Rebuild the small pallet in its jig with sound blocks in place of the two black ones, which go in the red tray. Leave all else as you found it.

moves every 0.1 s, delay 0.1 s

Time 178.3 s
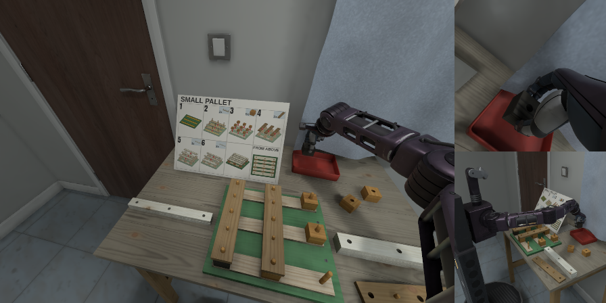C538 R582600382500600500525500597034t512514604i520561605m506562605r491536547l482535543e590553293

hold
hold
hold
hold
hold
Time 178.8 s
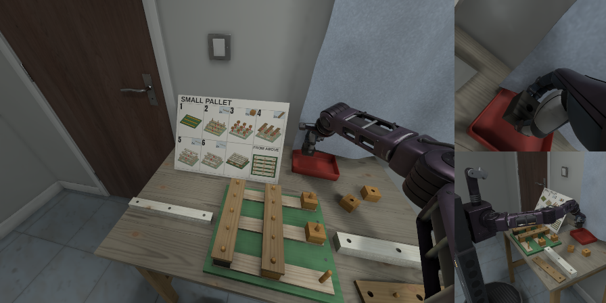C538 R581601383500600500525500597034t512514604i520561605m506562605r491536547l482535543e589553293

hold
hold
hold
hold
hold
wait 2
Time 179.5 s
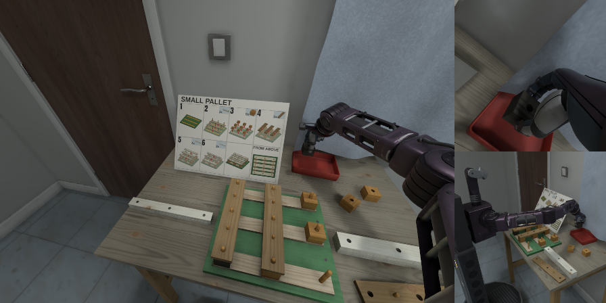C538 R582601383500600500525500597034t512514604i520561605m506562605r491536547l482535543e589553293

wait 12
R499508499
R500517498
R500529498
R500535498
R499532498
R499524498
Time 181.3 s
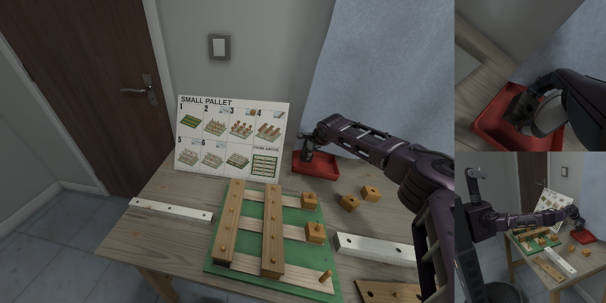C538 R582613382500600500525500597034t512514604i520561605m506562605r491536547l482535543e589560294

R499515499
R499510499
R499505499
R499501499
hold
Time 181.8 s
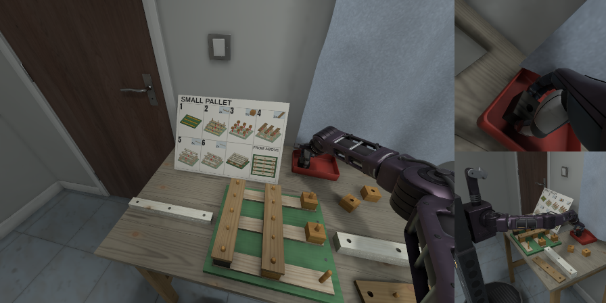C538 R582619382500600500525500597034t512514604i520561605m506561605r491536547l482535543e588562294

hold
Rt502521496i499490498m499490497r500500501l500500501
R499499499t502510499i499498500m499498499l501498502
Rt501498500i500507500m500507500r500499505l501499504
Rt501493500i500510500m500510500r500498507l500499504
Rt501492500i500510500m500510500l500499503
R499497499t500494500i500505500m500505500r500500504l500500501
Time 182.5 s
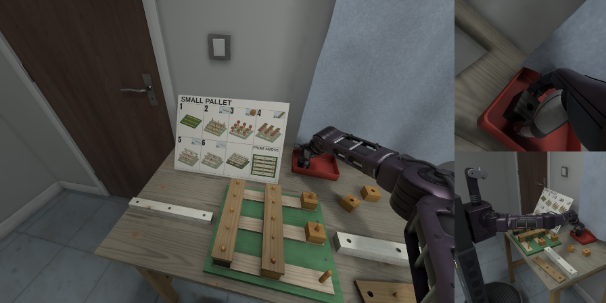C538 R582619382500600500525500597049t513509604i520571606m505571605r491534554l482534547e588562294

R499486499t500498500m500501500r500500502l500500501
R500474496500499500500l500500501
R505470485500493500500
R511471472500487500500l500500501e531484472
R516480462500482500500e537488463
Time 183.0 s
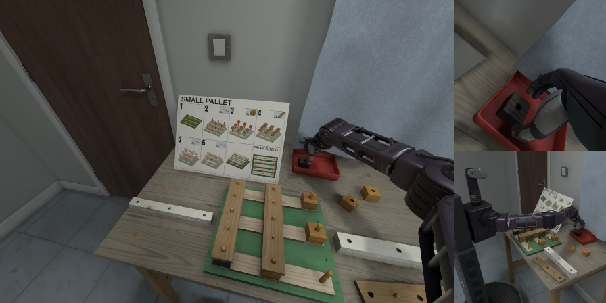C538 R584609377500600500517500599053t513507604i520572606m505572605r491534555l482533549e595557288

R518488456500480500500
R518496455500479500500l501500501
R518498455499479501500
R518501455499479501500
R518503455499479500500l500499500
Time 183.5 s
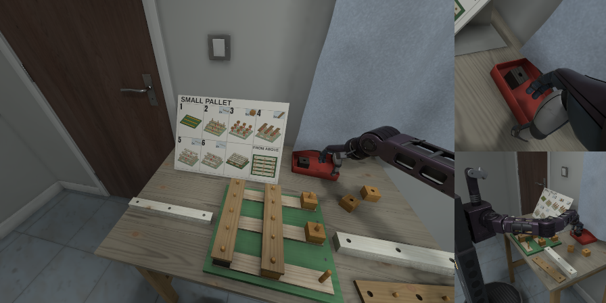C538 R593606356500600500482500598053t513507604i520572606m505572605r491534556l482534550e611557267

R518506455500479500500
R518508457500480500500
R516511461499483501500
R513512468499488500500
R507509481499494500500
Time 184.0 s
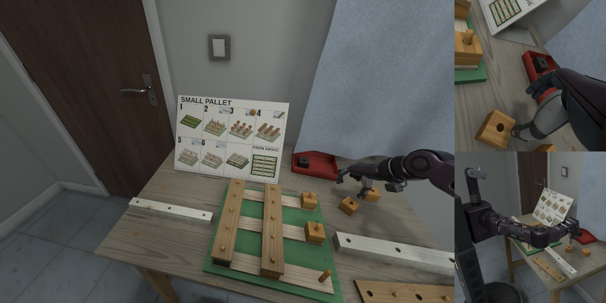C538 R601611336500600500454500589053t513507604i520572606m505572605r491534556l482533550e617559251

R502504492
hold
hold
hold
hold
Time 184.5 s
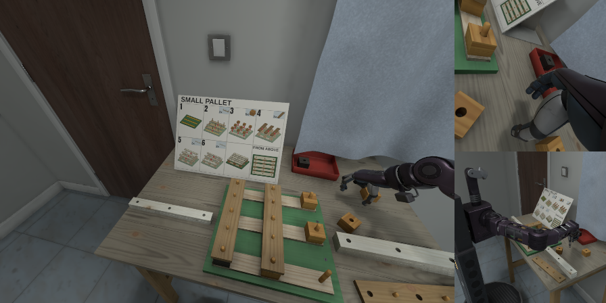C538 R602612334500600500452500588053t513507604i520572606m505572605r491534556l482533550e618560249

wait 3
R495493492500499500500
R490488482
R483490468500498500500
R479497461500498500500
R480505463
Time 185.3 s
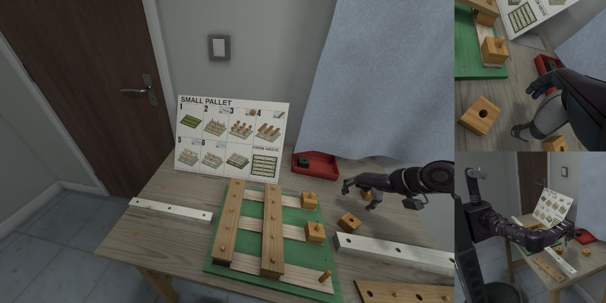C538 R597609324500600500450500587053t513507604i520572606m505572605r491534556l482533550e619559239

R485510473500499500500
R491510485
hold
hold
hold
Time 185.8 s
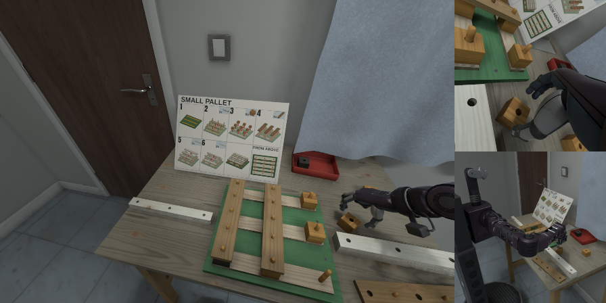C538 R593612316500600500449500586053t513507604i520572606m505572605r491534556l482533550e620559233

R499501500
R499504500500500501500
R499512500
R499518500
R499520501
R499518500
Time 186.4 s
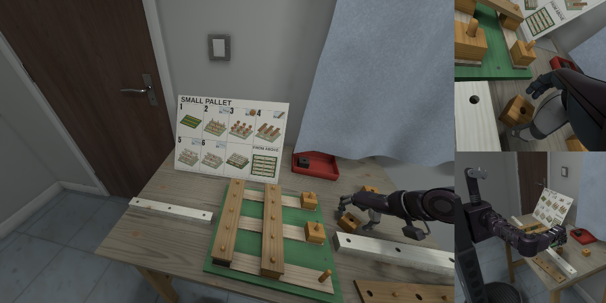C538 R593617316499600500449500586053t513507604i520572606m505572605r491534556l482533550e620560234

R499511500
hold
hold
hold
Rt500505500i500496500m500495500
hold
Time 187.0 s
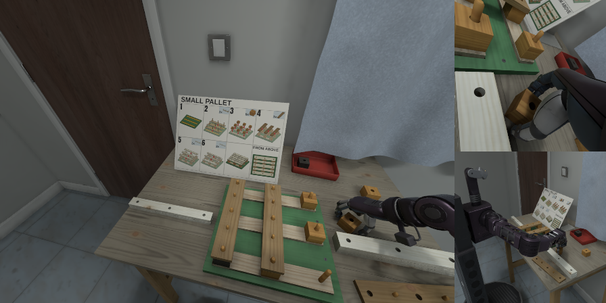C538 R593621316499600500449500586051t513508604i520571606m505571605r491534556l482533550e620560235

Rt500505500i500496500m500495500
Rt500504500i500495500m500495500
Rt500504500i500495500m500495500
Rt500504500i500495500m500495500
Rt500501500i500494500m500499500
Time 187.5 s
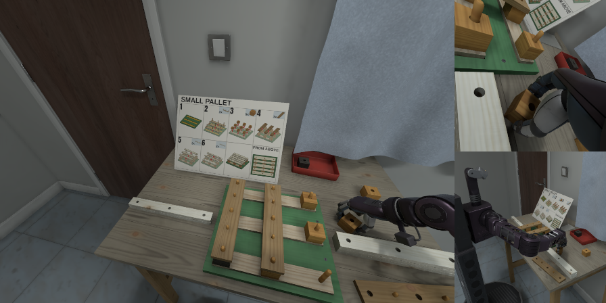C538 R593621316499600500449499586038t513513605i520564606m505564606r491534556l482533550e620560235

Ri500499500m500499500
Rt500509499i500496499m500496499r500500499
Rt501518496i499493498m500492497r500500497l501500498
Rt502522495i499490498m500490497
hold
R499493500t502521495i499489498m500489497r500500498l501500498
R498483500r500500498
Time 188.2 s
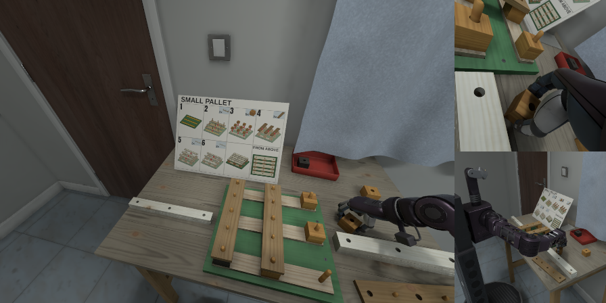C538 R593621316499600500449500586035t513515604i520563605m505563605r492533553l482533548e620560234

R495474502500504500500r500500498l500500498
R490471505500510500500
R486472507500516500500m499489497r500500498l500500498
R482474509500519500500
R478477511500519500500
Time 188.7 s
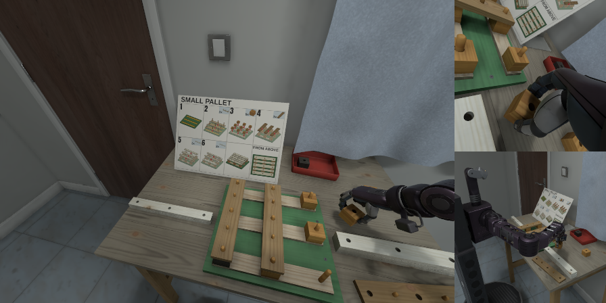C538 R589609318499600500463500593035t513515604i520562605m505562605r492533550l482533545e620559235

R476479512500519500500r500501498l500501499
R475481512500520500500
R474482513500520500500
R473484513500520500500
R472486514500520500500
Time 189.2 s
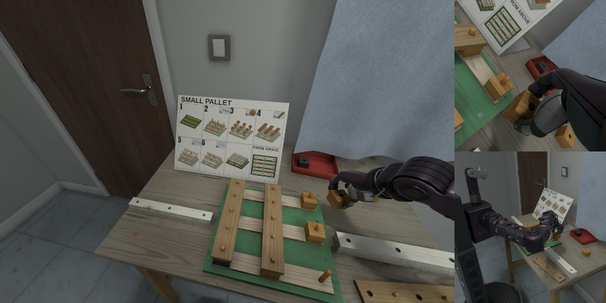C538 R577599324500600501496499600035t513515604i520562605m505562605r492534548l482534544e618558248

R472491513500517500500
R474496512500513500500
R480500509500508500500
R489501505
hold
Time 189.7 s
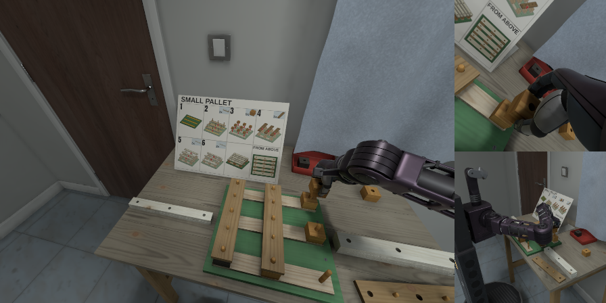C538 R566596330500600501520500598035t513515604i520562605m505562605r492534548l482534544e614558262

hold
hold
B497501500
B487503500
B473505500
